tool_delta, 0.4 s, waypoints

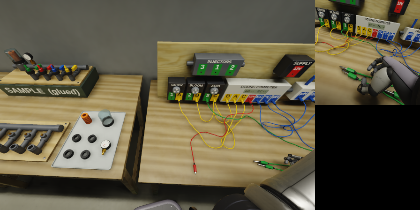R 525 559 159, -59 79 16, 27 0 96, 14, tips 14 20 90, 14 58 91, 5 37 62, -8 34 55. Base. Head -12 48. Camera 603, 0 74 67, 100 0 0

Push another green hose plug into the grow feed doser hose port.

R507496546502500498501t500500500m500499500r500500500 B500500500
